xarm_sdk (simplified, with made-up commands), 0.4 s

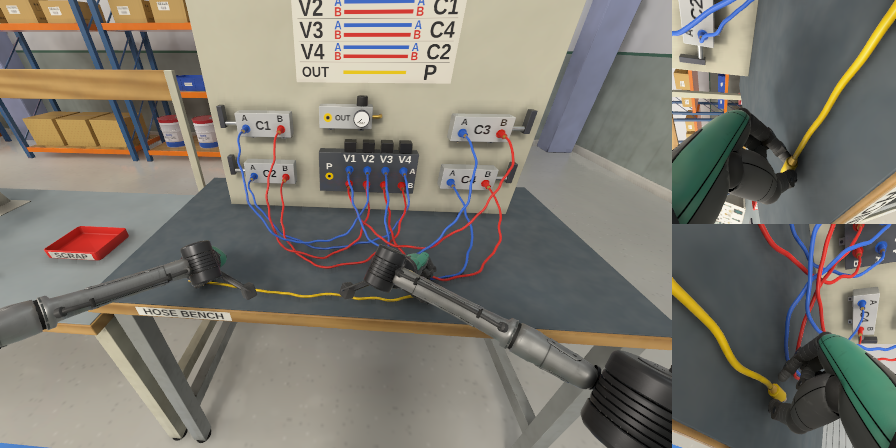R 592 -201 15, -4 -62 -79, 99 -10 2, 12, tips 14 28 124, 16 67 125, 6 44 70, -10 40 61, -21 39 55. L 631 325 13, 11 60 -79, -99 14 -3, 1, tips 14 -36 124, 16 -59 125, 6 -45 62, -10 -42 56, -22 -42 51. Base. Head 0 28. Camera 133 0 498, 84 0 -54, 0 -100 0
right.set_servo_cartesian([591.5, -200.9, 15.0, 178.3, 38.1, 83.1])
right.set_gripper_position(106)
right.move_thumb(13.6, 28.2, 124.2)
right.move_index(16.0, 66.6, 125.3)
right.move_middle(6.3, 43.7, 69.9)
right.move_ring(-9.9, 40.2, 61.4)
right.move_little(-21.5, 39.4, 55.1)
left.set_servo_cartesian([631.5, 324.7, 13.5, -178.1, 37.6, -96.9])
left.set_gripper_position(11)
left.move_thumb(13.7, -35.6, 123.9)
left.move_index(15.7, -58.7, 125.3)
left.move_middle(6.1, -45.0, 62.5)
left.move_ring(-10.5, -42.4, 55.7)
left.move_little(-22.1, -42.1, 50.6)
base.move(0.0, 0.0, 0.0)
head.move(0.1, 27.6)

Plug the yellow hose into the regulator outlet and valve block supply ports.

right.set_servo_cartesian([590.4, -200.9, 38.4, 178.9, 38.1, 83.5])
right.set_gripper_position(95)
right.move_thumb(14.6, 28.8, 124.7)
right.move_index(15.3, 65.9, 125.3)
right.move_middle(6.3, 43.7, 71.7)
right.move_ring(-9.9, 40.0, 64.5)
right.move_little(-20.6, 38.7, 58.5)
left.set_servo_cartesian([631.4, 325.6, 10.1, -178.5, 37.5, -97.1])
left.set_gripper_position(0)
left.move_thumb(17.8, -60.1, 113.7)
left.move_index(20.5, -33.0, 113.4)
left.move_middle(6.0, -44.4, 63.0)
left.move_ring(-10.7, -42.6, 55.5)
left.move_little(-21.7, -42.1, 50.4)
base.move(0.0, 0.1, 0.0)
